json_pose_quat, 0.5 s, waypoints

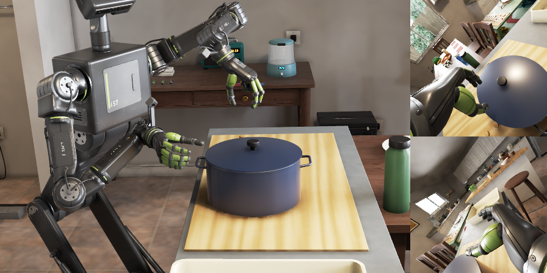R 472 -132 1028, 96 27 -11, 27 -96 5, 86, tips 15 -4 124, 21 97 125, 4 97 125, -12 98 121, -28 96 106. L 482 121 1095, 0 0 -100, -97 -25 0, 50, tips 15 -14 124, 24 -80 125, 6 -80 125, -10 -40 66, -21 -39 59. Base. Camera 1488 -1437 1634, -56 76 -33, 81 58 -5
{"right": {"position": [0.472, -0.132, 1.028], "rotation": [0.075, -0.736, -0.119, -0.663], "gripper": 0.086, "thumb": [0.015, -0.004, 0.124], "index": [0.021, 0.097, 0.125], "middle": [0.004, 0.097, 0.125], "ring": [-0.012, 0.098, 0.121], "little": [-0.028, 0.096, 0.106]}, "left": {"position": [0.482, 0.121, 1.095], "rotation": [0.001, -0.791, 0.612, 0.001], "gripper": 0.050, "thumb": [0.015, -0.014, 0.124], "index": [0.024, -0.080, 0.125], "middle": [0.006, -0.080, 0.125], "ring": [-0.010, -0.040, 0.066], "little": [-0.021, -0.039, 0.059]}, "base": [0.000, 0.000, 0.000]}

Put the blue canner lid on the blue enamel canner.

{"done": true}
